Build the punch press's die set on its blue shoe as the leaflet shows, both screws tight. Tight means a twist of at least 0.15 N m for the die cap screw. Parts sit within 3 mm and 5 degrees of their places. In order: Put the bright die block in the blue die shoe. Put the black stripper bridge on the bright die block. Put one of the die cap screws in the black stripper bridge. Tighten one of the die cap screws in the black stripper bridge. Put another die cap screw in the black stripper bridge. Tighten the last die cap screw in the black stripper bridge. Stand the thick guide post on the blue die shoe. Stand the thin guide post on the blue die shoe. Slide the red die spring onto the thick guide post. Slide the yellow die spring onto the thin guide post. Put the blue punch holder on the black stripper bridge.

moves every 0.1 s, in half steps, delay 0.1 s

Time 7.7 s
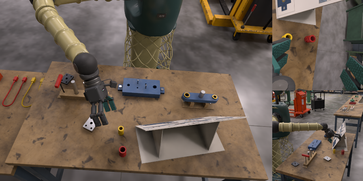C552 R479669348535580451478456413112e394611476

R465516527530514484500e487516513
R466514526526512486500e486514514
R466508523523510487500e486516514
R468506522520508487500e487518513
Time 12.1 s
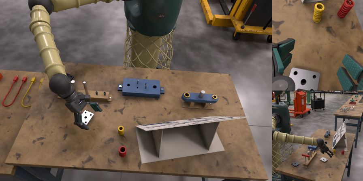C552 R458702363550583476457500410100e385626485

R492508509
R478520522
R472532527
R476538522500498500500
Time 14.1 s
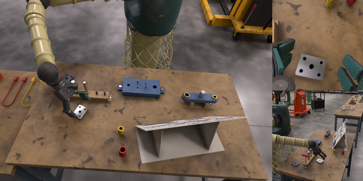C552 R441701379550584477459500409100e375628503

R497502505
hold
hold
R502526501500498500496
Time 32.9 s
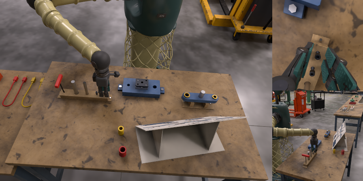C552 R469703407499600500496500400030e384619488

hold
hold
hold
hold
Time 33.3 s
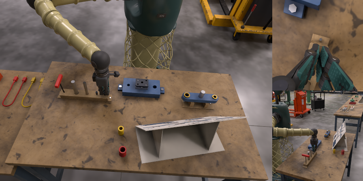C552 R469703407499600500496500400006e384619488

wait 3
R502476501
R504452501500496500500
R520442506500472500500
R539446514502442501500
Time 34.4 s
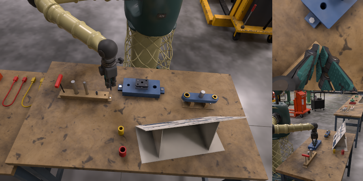C552 R481687411499600499558500418006e388613483

R562478519502406501500
R563478518502406501500
R560480518500408500500
R559484520501408498500e527494470
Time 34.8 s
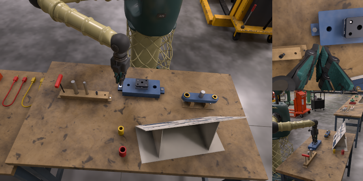C552 R494682414499600500597501477006e394609477

R559486520501406498500e527496470
R560490518500406500500e531494468
R558492517500408500500e534492467
R554498516500416500500e533496469
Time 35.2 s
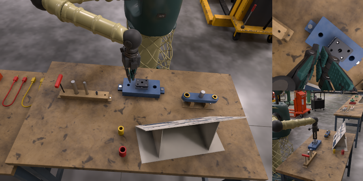C552 R507680418499600500588501547006e401608469

R542508513500434500500
R529516510500454500500
R514512504500476500500
hold
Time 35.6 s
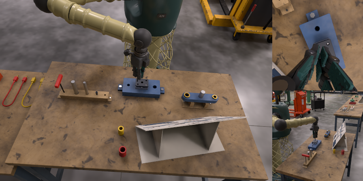C552 R515682421499600500559501581006e405608465

R502498501
hold
R502502501
R500516500
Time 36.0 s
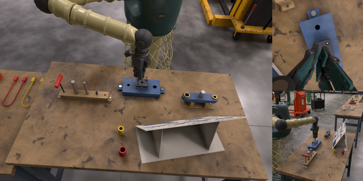C552 R515682421499600500558501581006e405608465

R499530502
R500530500
R500524500
R500528500
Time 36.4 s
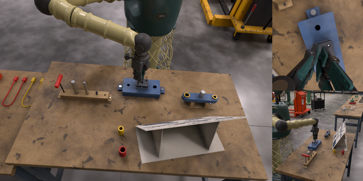C552 R515688421499600500558501581006e405610464

R502536501
R500534500
R500528500
R501516503
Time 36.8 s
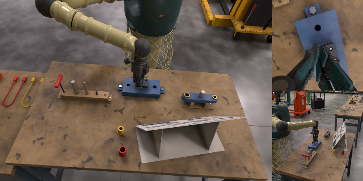C552 R515695421499600500558500581006e406613463

hold
R502506501500498500500
Re497510501
hold
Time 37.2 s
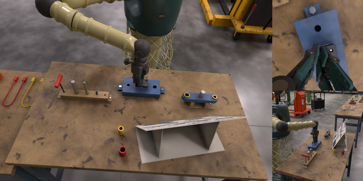C552 R515695421499600500558501582006e405614463

hold
R503506499500542500500
R503506499500586500500
R503506499500600500500e498506499
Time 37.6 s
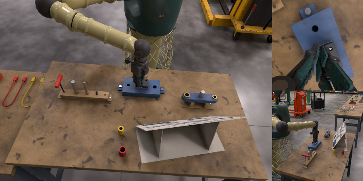C552 R515695421499600500580501560006e406613463

R502506501500600500500
R502504501498600499500
R503504499500600500500
R503504499500600500500e501504498
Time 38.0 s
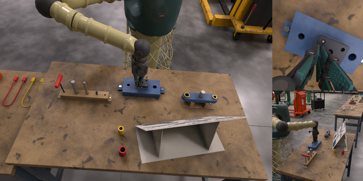C552 R515695421499600500599501488006e406613463

R503504499498600499500
R502504501498600499500
R503504499500600500500
R503504499500600500500e501502498
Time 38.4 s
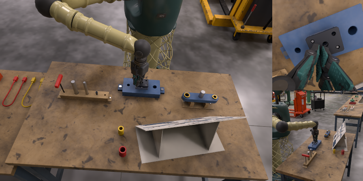C552 R515695421499600500564501423006e406612463

R503504499498600499500
R502504501498600499500
R503504499500600500500e497500501
R503504499500600500500
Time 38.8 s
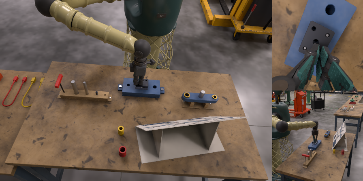C552 R515696421499600500493500400006e406612463

R503504499498600499500
R503504499498602499500e500500500
R503504499500602500500
R503502499500600500500
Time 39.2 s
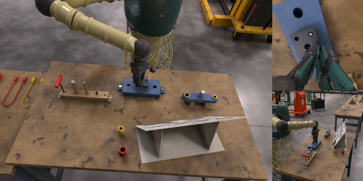C552 R515696421499600500426499433006e406611463

R503502499498600499500e496502502
R503502499498600499500
R503502499500600500500
R503502499500602500500e497500501
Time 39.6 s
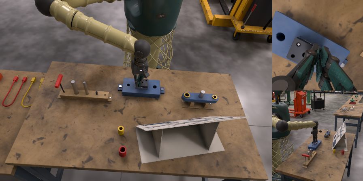C552 R515696421499600500400499502006e406611463

R503502499498600499500
R503502499498600499500
R503502499500600500500
R503502499500600500500e500500500
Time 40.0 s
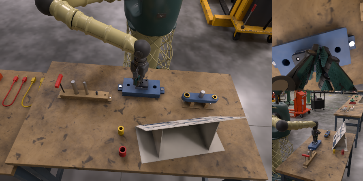C552 R515696421499600500430499571006e406610463

R503502499500600500500
R503502499500582500500
R503502499500544500500
R503502499500518500500
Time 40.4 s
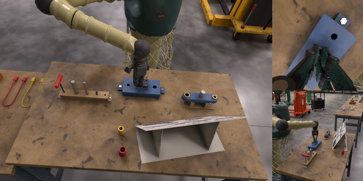C552 R515696421499600500479499598006e407609463

R503502499500508500500
R503502499500506500500
R503502499500506500500
R503502499500506500500
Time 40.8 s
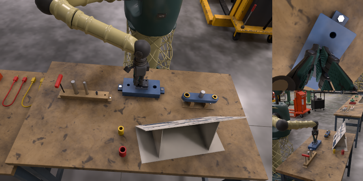C552 R515696421499600500484499599006e407609463

R503502499500508500500e498508499
R503502499500508500500
R503502499500506500500
R503502499498506499500
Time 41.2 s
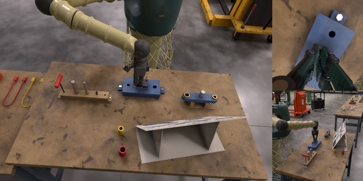C552 R515696421499600500489499599006e406610463

R503502499498506499500
R503502499500506500500
R503502499500506500500
R503502499500506500500
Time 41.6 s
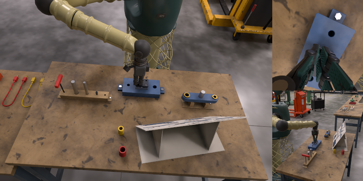C552 R515696421499600500494500600006e406610463

R503502499500508500500
R503502499500508500500
R503502499500506500500
R503502499500506500500
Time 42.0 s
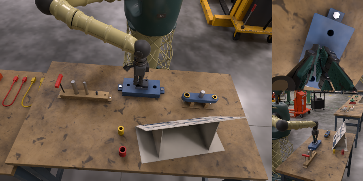C552 R515696421499600500499500600006e406609463

R503502499500506500500
R503502499500506500500
R503502499500506500500
R503502499500508500500
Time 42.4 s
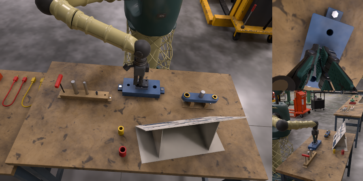C552 R515696421499600500504500600006e407609463

R503502499500508500500
R503502499500506500500
R503502499500506500500
R503502499500506500500
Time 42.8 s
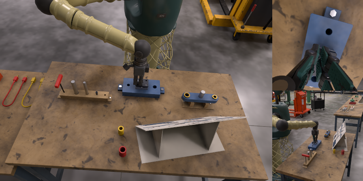C552 R515696421499600500509500600006e407609463

R503502499500506500500
R508502503501506498500e507492497
R525508509502502497500e532446488
R536512514e557398483
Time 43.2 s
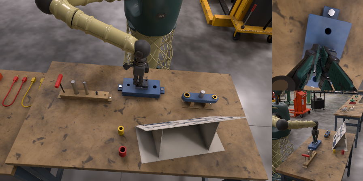C552 R515696421499600500513500599006e409603463

R538514515505500496500e571378487
R530512513504504498500e572374500
R516506506500510500500e563376518
R504502501499512502513e537408527
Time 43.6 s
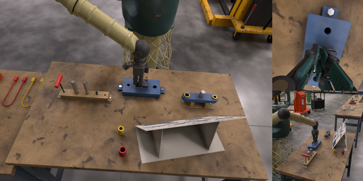C552 R514696421501600501516499599006e427574461

R506502499
R503502499
R489502498500502500500
hold
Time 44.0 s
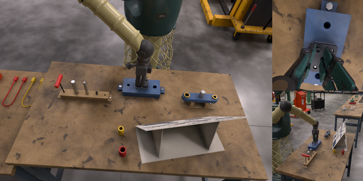C552 R518695421498600500519500598019e428569464

hold
hold
hold
hold
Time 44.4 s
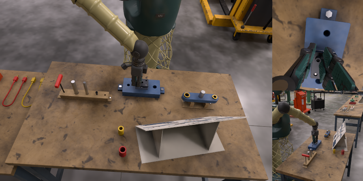C552 R513696421500600501520499598019e427569464

R512498503499454502500
R502500501500410500500
R489502498501398498500
R487504498501398498500e467544500
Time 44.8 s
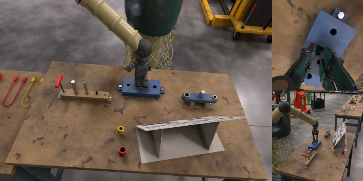C552 R515696421499600500467499595019e424573464

R502500501500398500500e469542499
R509498501499400502500
R507498500499400502500
R500500500500400500500
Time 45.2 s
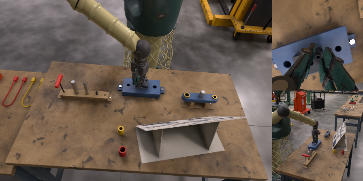C552 R515696421499600500410499544019e419580464

R497502501501402498500
R499500502500402500500
R503498502500402500500e487522498
R504498501500402500500
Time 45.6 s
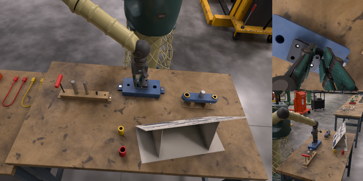C552 R515696421499600500405499470019e416584464

R500502500500402500500
R500502500500402500500
R500498500500402500500
R502498501500400500500
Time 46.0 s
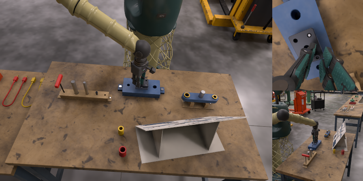C552 R515696421499600500451500413019e415587463

R502500501500400500500
R500502500500402500500e490518501
R500500500500402500500
R502500501500402500500
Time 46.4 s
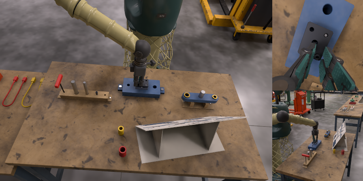C552 R515696421499600500525500403019e413591464

R502498501500402500500
R502500501500400500500
R500500500500400500500
R500500500499402502500e493512500
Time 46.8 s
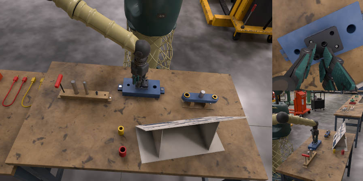C552 R515696421500600500585500447019e412593464

R500500500499402502500
R502500501500400500500
R502500501502400501500
R500500500500402500500
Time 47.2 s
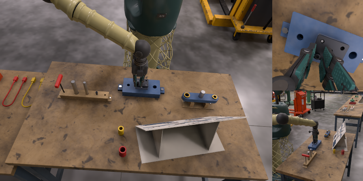C552 R515696421499600500598501521019e411595463

R500498500500402500500e492512502
R502498501500400500500
R502500501500420500500
R502502501500460500500
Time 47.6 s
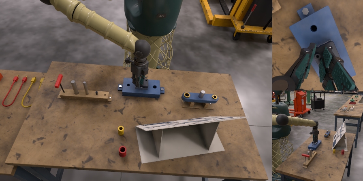C552 R515696421499600500561500579019e410597463

hold
R500498500
R500498500500500500481
hold
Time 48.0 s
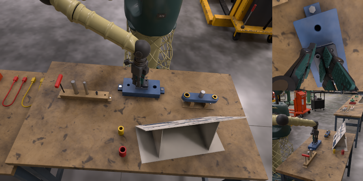C552 R515696421500600500558500582017e410597463

hold
hold
hold
hold
R503500499500542500500
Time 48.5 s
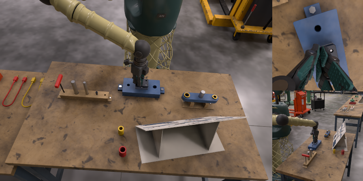C552 R515696421499600500558500582006e410597463

R503500499500584500500e503496499
R503500499500600500500
R503500499500600500500
R503500499500600500500
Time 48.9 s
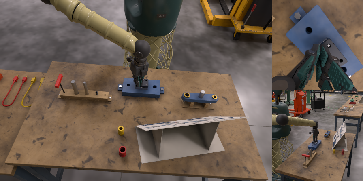C552 R515696421499600501594500534005e411595463

R503500499500598500500e503494499
R503500499500600500500
R503500499498602499500
R503500499498600499500
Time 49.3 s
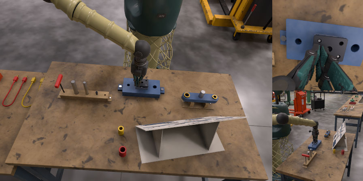C552 R515696421499600501592501460005e412593463

R503500499500600500500e506492499
R503500499500598500500
R503500499500600500500
R503500499500600500500e504488501
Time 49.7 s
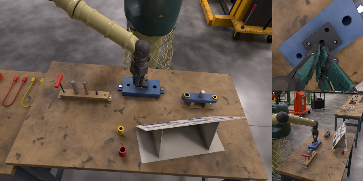C552 R514696421499600500539501408005e413590463

R503500499500598500500
R503500499500600500500
R503500499500600500500e504490501
R503500499500600500500
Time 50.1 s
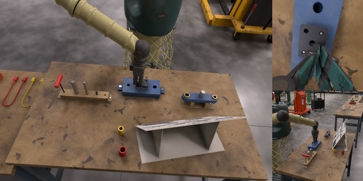C552 R514696421499600501465500407005e415588464

R503500499500600500500
R503500499499598502500
R503500499499600502500e508488498
R503500499500600500500
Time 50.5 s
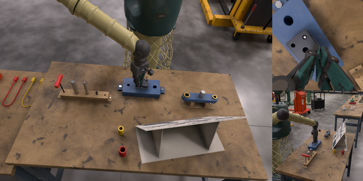C552 R515696421499600500410499457005e416585463

R503500499498598499500
R503500499498598499500
R503500499500600500500
R503500499500600500500e512484501
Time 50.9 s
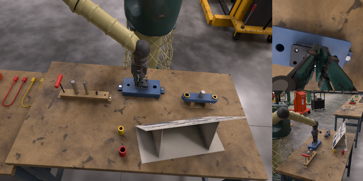C552 R514696421499600500405499531005e419581464

R503500499498600499500
R504500501500600500500e537446503
R504500501500602500500e570406506
R503500499499602502500
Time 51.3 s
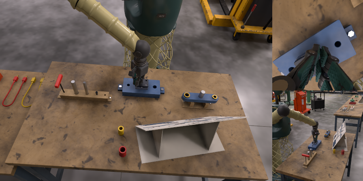C552 R514696421500600501453499588005e427569464

R503500499499604502500
R503500499500584500513
R503500499500540500500
R503500499500510500500
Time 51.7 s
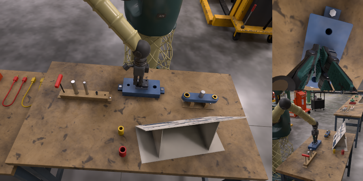C552 R515696421499600500519500598017e434562465

hold
hold
R499500502
hold
